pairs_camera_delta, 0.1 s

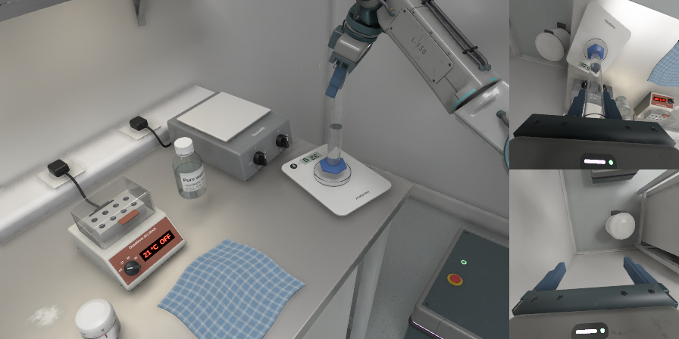R 398 -609 1296, 6 77 63, -63 51 -58, 110. L 165 -169 827, -22 65 73, -49 57 -66, 32. Camera 649, -5 -78 -63

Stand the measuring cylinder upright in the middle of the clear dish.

R: position x=+0 y=+0 z=+0 rotation rx=+0.0 ry=+0.0 rz=+0.1 | L: position x=+1 y=+2 z=+2 rotation rx=+0.0 ry=+0.1 rz=+0.0 grip=-9
